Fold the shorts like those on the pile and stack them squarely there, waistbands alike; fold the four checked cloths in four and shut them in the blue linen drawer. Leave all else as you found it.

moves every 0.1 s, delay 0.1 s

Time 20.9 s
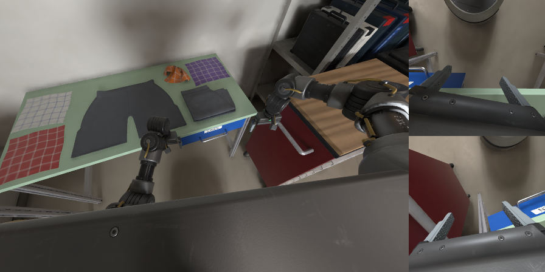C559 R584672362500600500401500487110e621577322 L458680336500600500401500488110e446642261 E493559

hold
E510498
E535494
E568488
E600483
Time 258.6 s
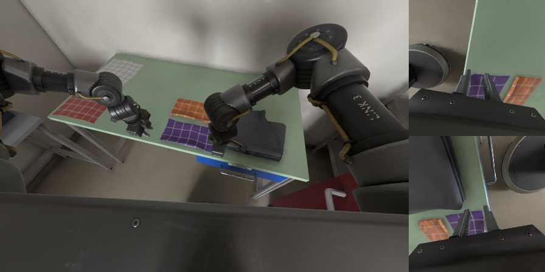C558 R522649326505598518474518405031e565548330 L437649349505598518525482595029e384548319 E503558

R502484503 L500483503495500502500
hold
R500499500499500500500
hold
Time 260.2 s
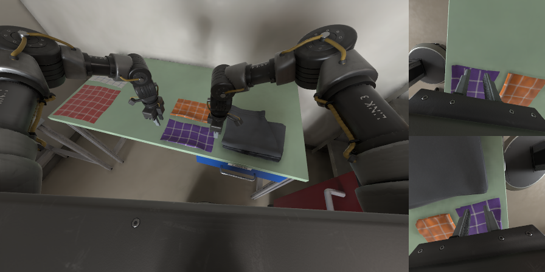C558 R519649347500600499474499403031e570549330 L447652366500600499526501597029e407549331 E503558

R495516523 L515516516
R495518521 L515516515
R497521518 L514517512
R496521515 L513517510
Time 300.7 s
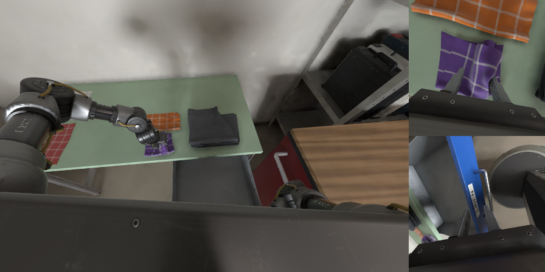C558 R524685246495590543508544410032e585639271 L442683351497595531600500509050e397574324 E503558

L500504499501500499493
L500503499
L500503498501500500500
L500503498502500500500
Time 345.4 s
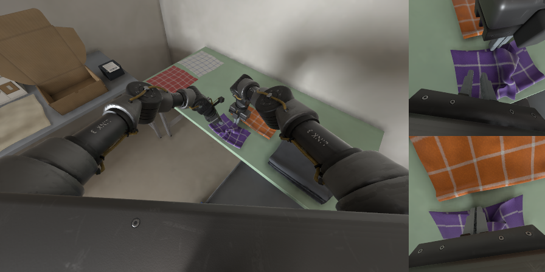C558 R553677383500600500573500431003e559582325 L530675383551584517532500405012e457583331 E503558

hold
L500500501
hold
hold
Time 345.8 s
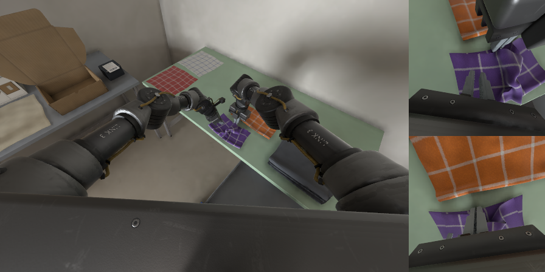C558 R553677383500600500573500431003e558582325 L531677385552584516529500404012e464586328 E503558

hold
hold
L500501500
L500502500
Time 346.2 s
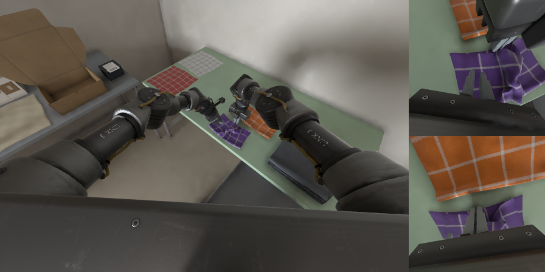C558 R553677383500600500573500431003e558582325 L531677385552584516529500404012e464586328 E503558

L500504500
L500504500
L500504500
L500504500
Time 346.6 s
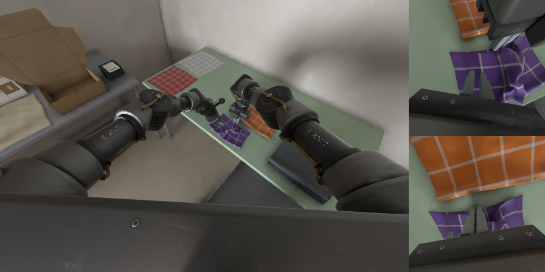C558 R553677383500600500573500431003e558582325 L531678385552584516529500404012e465587327 E503558

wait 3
L500502500
hold
hold
L499502500
L498501501
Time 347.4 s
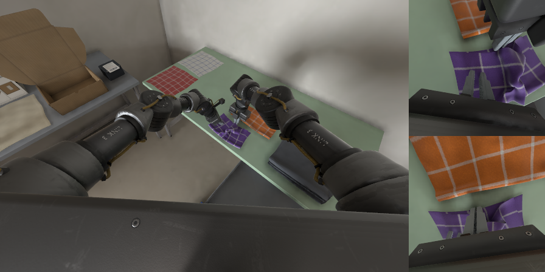C558 R553677383500600500573500431003e559582325 L531678385552584516529500404012e465588327 E503558

L496501501
L494501502
L493501502
L493502502
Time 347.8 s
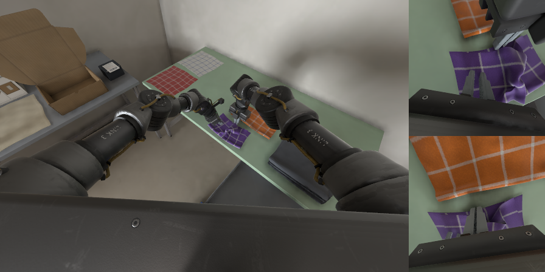C558 R553677383500600500573500431003e558582325 L530678385552584516529500404012e464587327 E503558

L493501502
L492501502
L492502503
L493502502
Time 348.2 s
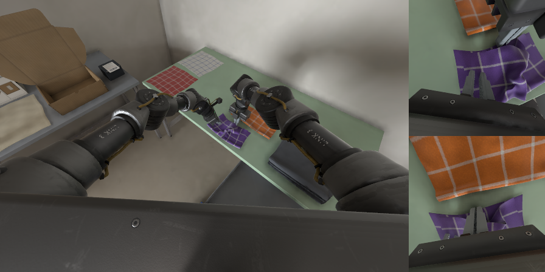C558 R553677383500600500573500431003e558582325 L527678386552584516529500404012e462587328 E503558

L493501502
L493502502
L495502501
hold
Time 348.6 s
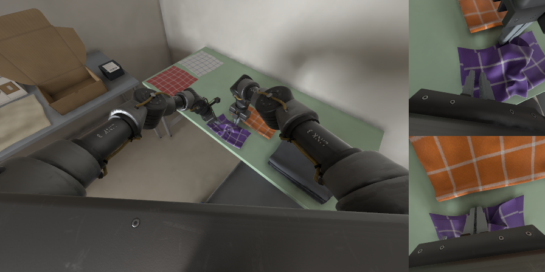C558 R553678382500600500573500431003e558582325 L525678387552584516529500404012e460587329 E503558

hold
hold
hold
L497496498
L495489496
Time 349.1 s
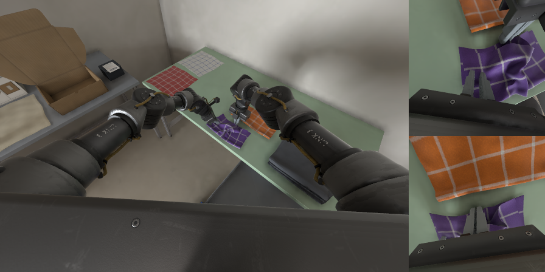C558 R553678383500600500573500431003e558582325 L525678387552584516529500404012e459587329 E503558

L495484495
L495483494500500500507
L495485491499496501500
L496486488499492501512
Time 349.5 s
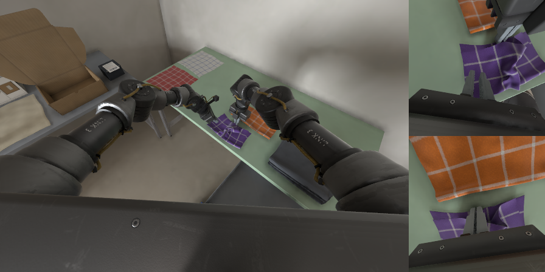C558 R553678382500600500573500431003e559582325 L522672384551584517531500405019e450580333 E503558

L500488482499489502500
L502489478499488502504
L505490473499487502500
L507492472498487502500
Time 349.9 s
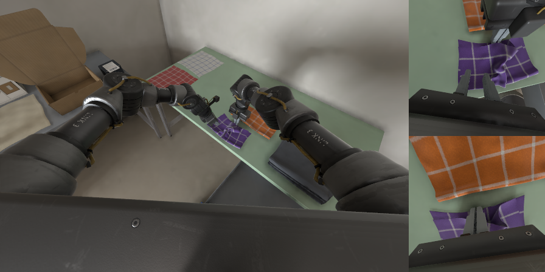C558 R553678382500600500573500431003e559582325 L523668377547585523544500410028e444577334 E503558

L508496472498487502500
L509499473499487501500
L509503473500487501500
L509505474500487500500
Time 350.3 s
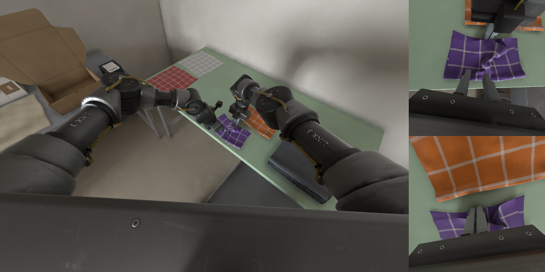C558 R553678382500600500573500431003e558582325 L525666367540587530559500420028e443577334 E503558

L507508478500487500500
L505510485500488500508
L505512493
L505514499500497500500
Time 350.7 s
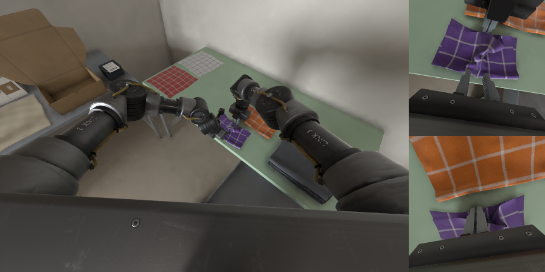C558 R553678382500600500573500431003e558582325 L528670359535587536572500431028e446582333 E503558

L505516504
L505516505
L503510504
L501504501
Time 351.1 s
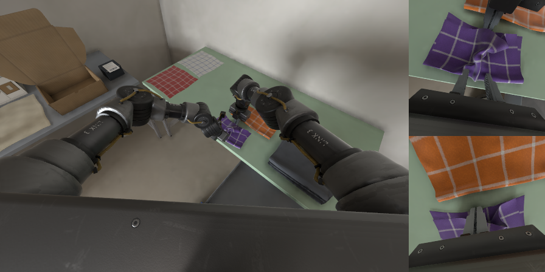C558 R553678382500600500573500431003e558582325 L530676361534587536573500432036e450586330 E503558

hold
hold
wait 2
L501502501
L501503501
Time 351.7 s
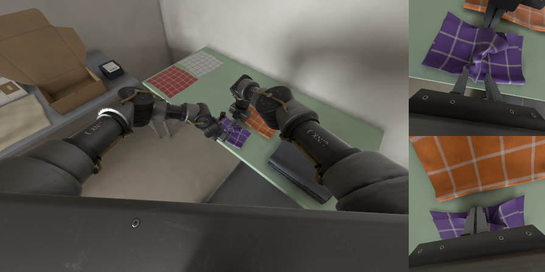C558 R553678382500600500573500431003e558582325 L530676361534587536573500432036e450586330 E503558

L501503500
L501502500
L502503500
L502503501
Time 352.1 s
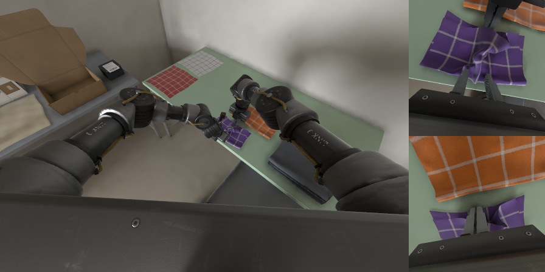C558 R553678382500600500573500431003e558582325 L531677361534587536573500432036e451587330 E503558

hold
L501501501
L500502501
hold
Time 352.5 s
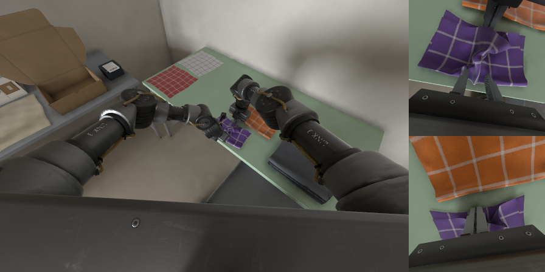C558 R553678382500600500573500431003e558582325 L531678361534587536573500431036e452588330 E503558

hold
hold
L500501500500500501494
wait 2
L500502501
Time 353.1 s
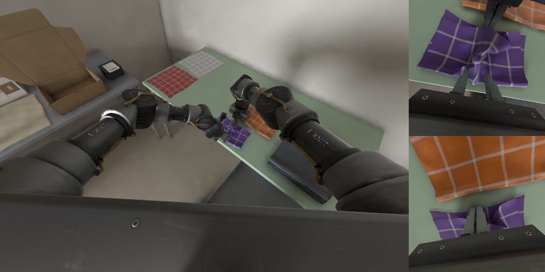C558 R553678382500600500573500431003e559582325 L531678361534587536573500431033e453588330 E503558

L500502501500500500495
L500501500
hold
L500502500
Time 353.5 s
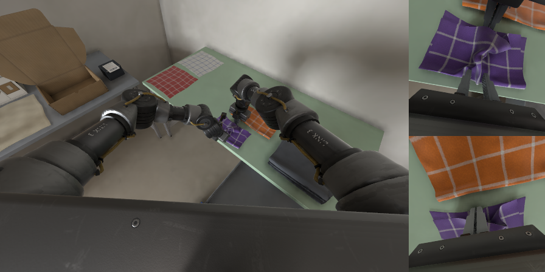C558 R553678382500600500573500431003e558582325 L532678362534587537573500431025e453588330 E503558

L500502500499500500495
hold
L500502500500500500495
hold
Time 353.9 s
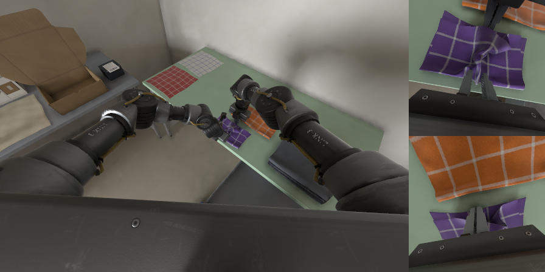C558 R553678383500600500573500431003e559582325 L532678362534587536573500431016e453588330 E503558

L500502500500500500492
L500503500500500500492
L500502500500500500495
L499502500500500500495
